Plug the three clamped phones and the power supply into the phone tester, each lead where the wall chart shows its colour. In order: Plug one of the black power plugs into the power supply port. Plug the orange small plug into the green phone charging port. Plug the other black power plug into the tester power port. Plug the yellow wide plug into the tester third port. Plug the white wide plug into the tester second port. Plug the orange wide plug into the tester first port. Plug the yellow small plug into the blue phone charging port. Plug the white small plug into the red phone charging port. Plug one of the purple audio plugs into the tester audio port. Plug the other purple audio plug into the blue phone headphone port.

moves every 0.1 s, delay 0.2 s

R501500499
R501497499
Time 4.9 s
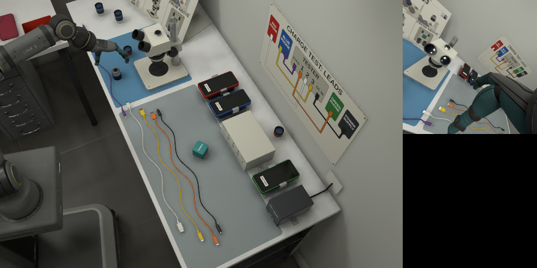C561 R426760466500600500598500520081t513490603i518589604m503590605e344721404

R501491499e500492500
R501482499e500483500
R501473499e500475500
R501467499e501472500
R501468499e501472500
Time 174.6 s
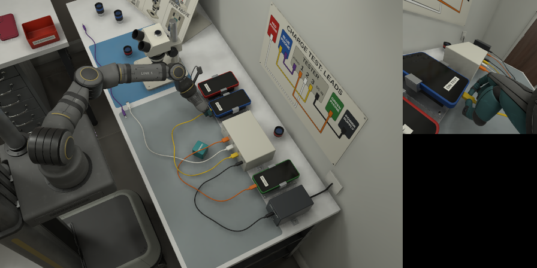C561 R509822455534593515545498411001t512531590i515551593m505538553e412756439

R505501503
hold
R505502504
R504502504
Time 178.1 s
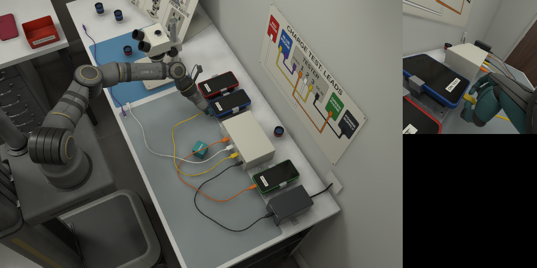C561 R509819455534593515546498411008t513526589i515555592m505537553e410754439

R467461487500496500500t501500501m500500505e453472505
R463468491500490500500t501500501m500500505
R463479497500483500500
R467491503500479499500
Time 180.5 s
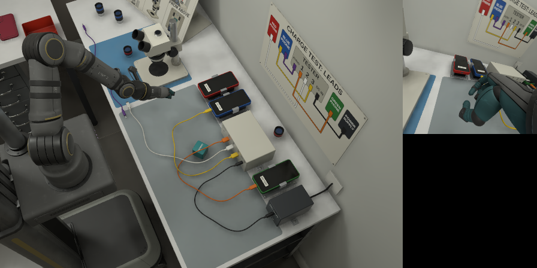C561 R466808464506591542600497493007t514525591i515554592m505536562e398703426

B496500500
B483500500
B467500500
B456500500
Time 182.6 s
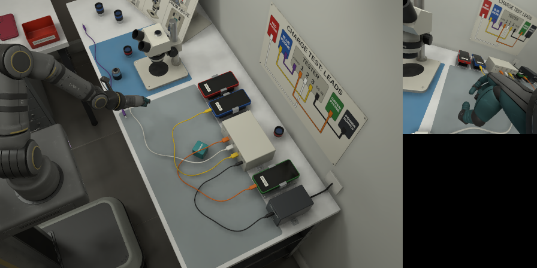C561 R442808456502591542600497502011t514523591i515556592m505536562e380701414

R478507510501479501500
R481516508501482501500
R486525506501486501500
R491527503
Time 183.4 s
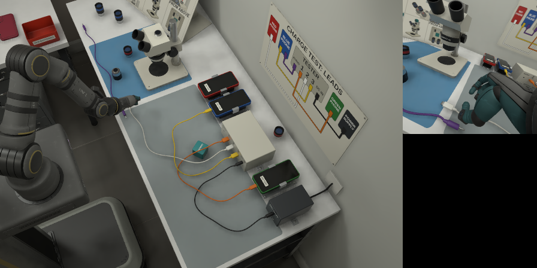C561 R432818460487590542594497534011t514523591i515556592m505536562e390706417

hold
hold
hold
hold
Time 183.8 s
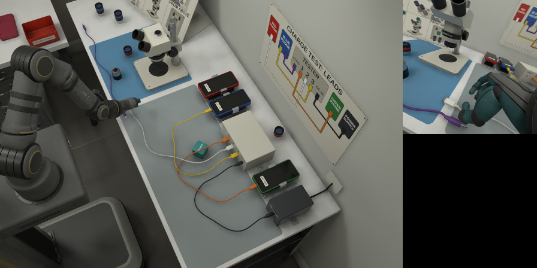C561 R432821460487590542594497535011t514523591i515556592m505536562e390707417

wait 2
R500503502
R498508504
R496515509500498500500
R495521512e497521514
R495523513500498500500e497523514
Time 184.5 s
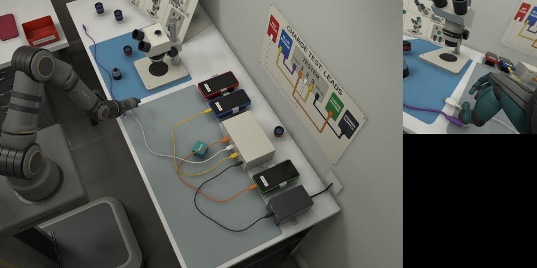C561 R431823462487590542593497536011t514523591i515556592m505536562e390709419

R495522512500498500500e497522513
R496517509e499517509
R498512505e499512506
R499508503
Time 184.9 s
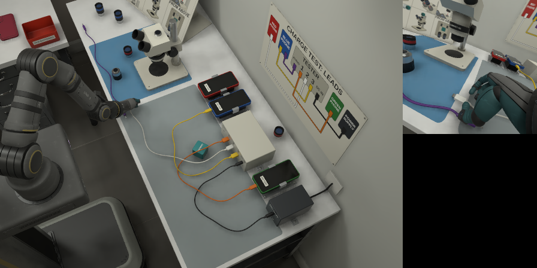C561 R429830466486590541592497538011t514523591i515556592m505536562e390716423

R500506501
hold
hold
hold
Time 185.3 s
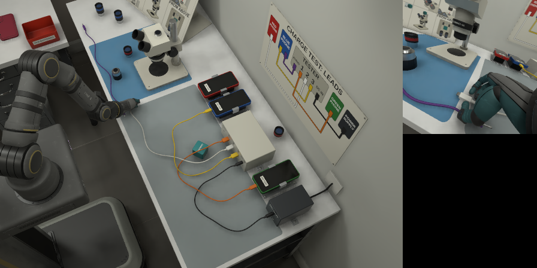C561 R429832467486590542592497538011t516523590i515556592m505536562e389718424

R501503499500500500500t497500501
Rt496500501
hold
Rt497502500i500497500
Rt498502499i500497499
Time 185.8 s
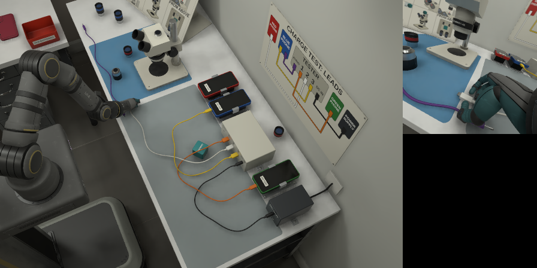C561 R429832467485590542592497538011t516523591i515556592m505536562e390718424

Rt499507497i501493497m500500498
Rt499513495i502489494m500500497
R501502498t500515494i503488494
Rt499511496i501492497m500500497
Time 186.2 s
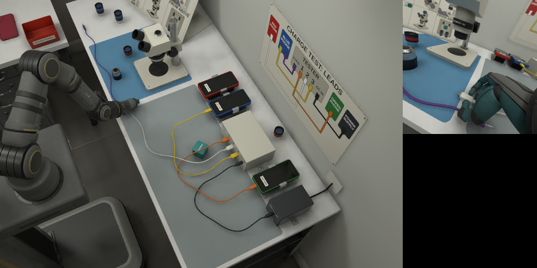C561 R429832467485590541592497538003t517528589i515550589m505536560e390718424

Rt499509496i501493497
Rt499508497i500493497m500500497
Rt499506498i501494498
Rt498504499i500496499m500500497
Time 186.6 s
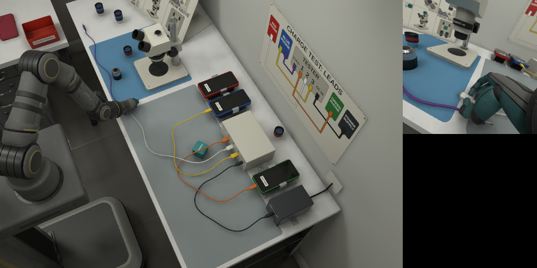C561 R429832467486590542592497538002t517529589i516550590m505537557e389718424

Rt498503500i500497500
Rt498502500i500498500m500501498
Rt498501500m500501500
Ri500499500m500500502
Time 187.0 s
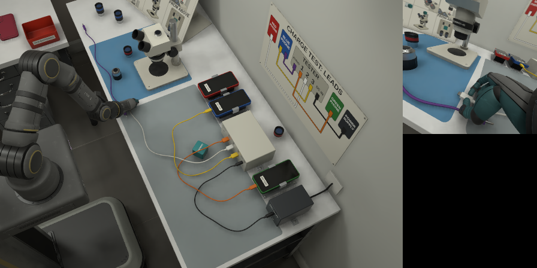C561 R429832467486590542592497538002t517529590i516550591m505537554e389718424

Rm500500503
Rt498500500m500500503
Rm500500503
Ri499500500
Rm500500502
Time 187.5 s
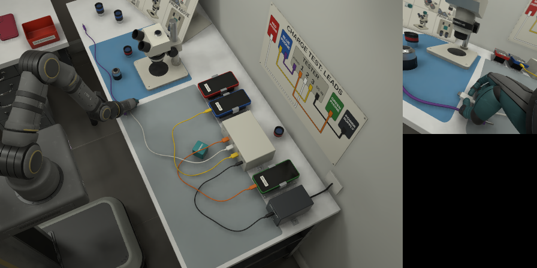C561 R429832467486590542592497538002t517529590i516550591m505537557e389718424

hold
hold
Rm500500501
hold
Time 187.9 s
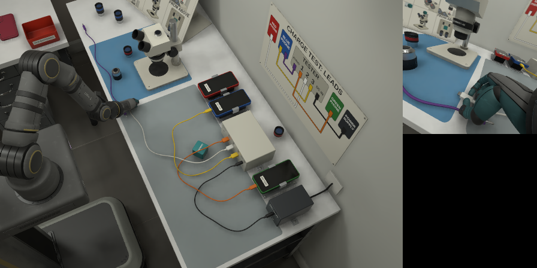C561 R429832467486590542592497538003t517529590i515551591m505537559e389718424

hold
Rm500500501
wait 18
R501500498
R501499498
R503499499
R505500500
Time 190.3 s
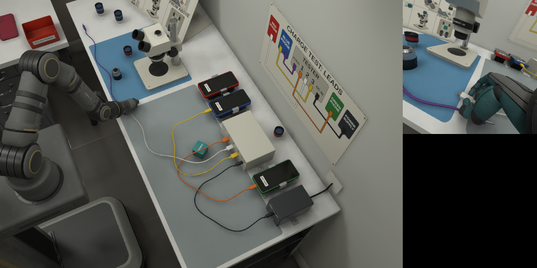C561 R429832467486590542592497538003t517529590i515551591m505537561e389718424

R507500502
R509500503
R510500504
R511500505
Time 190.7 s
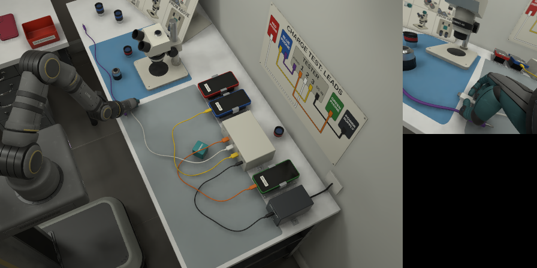C561 R430832468486590541592497538003t516528590i515551591m505537561e390718424

R510500504
R509501504
R507501503
R505502502
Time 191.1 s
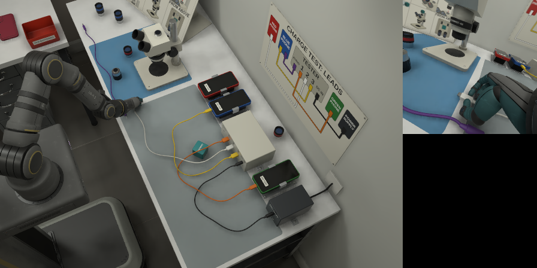C561 R433832469486590541592497538003t515528590i515551591m505537561e392719424

R503502501
hold
hold
hold
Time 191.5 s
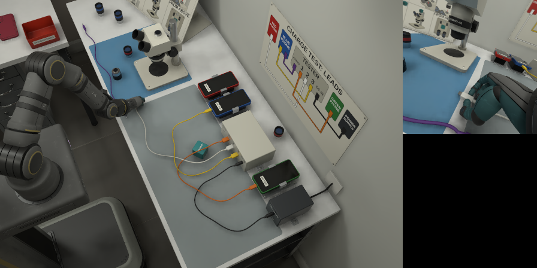C561 R435832470486590542592497538003t515528590i515551591m505537561e393720424

hold
Rt500503499i500497499
Rt500508497i501493497m500500499
Rt501513494i502488494m500500497
Rt502515493i503487493
Rm500500497
Rm500500497
hold
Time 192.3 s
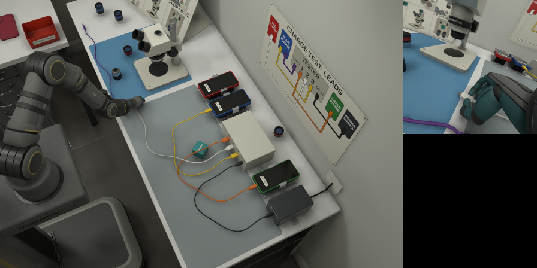C561 R435832470486590542592497538002t515529590i515550591m506537557e393720424

Rm500500498
hold
Rm500500498
R501500499
R501496499
R501489499
R504478497t501513493i503488493m500501499
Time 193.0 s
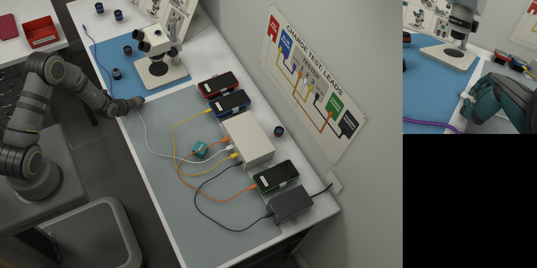C561 R435832470486590542592497538002t515529590i515550591m506537553e393719424

R508467494t500508496i502492496
R518459487t500506497i501494497
R528453480500501500500
R533449474500505501500e510460466
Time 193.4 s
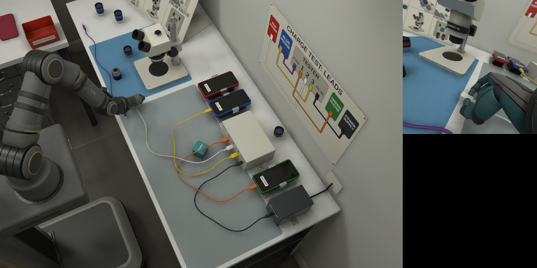C561 R436825469486590542592497538002t515529590i516550592m506538553e394712419

R533446472500509501500
R528446472500515501500i501493496
R522448474500520501500t501508496i502491496
R517452477499523501500t501510495i502490495
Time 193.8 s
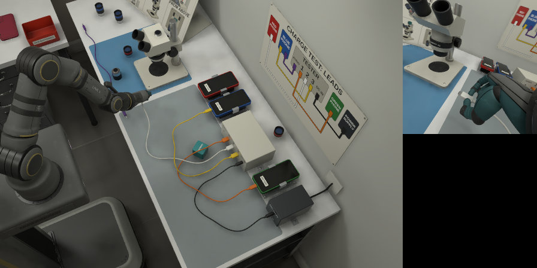C561 R446808461488590542595497532002t515529590i515550591m506538552e395698408

R513456480499523501500t501511494i502489494
R510461483500521501500t501513493i502488493
R508466486500519501500t501514492i503486492
R506472488500516500500
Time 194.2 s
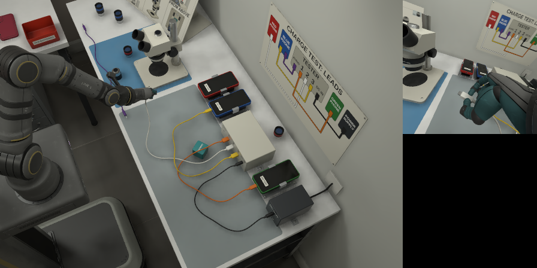C561 R452793453498590544600498508002t515529590i515550592m506538552e385690401

R505476491500513500500
R504482494500510500500i503486491
R504487496500507500500
Rt501510494i502490494
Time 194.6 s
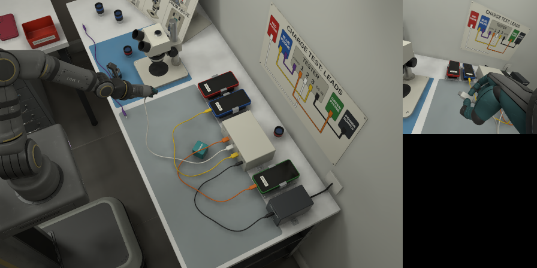C561 R454784449505590544600499490002t515529590i515550592m506538552e374690401

Rt500506497i501494497
R501499499
hold
Rt501506497
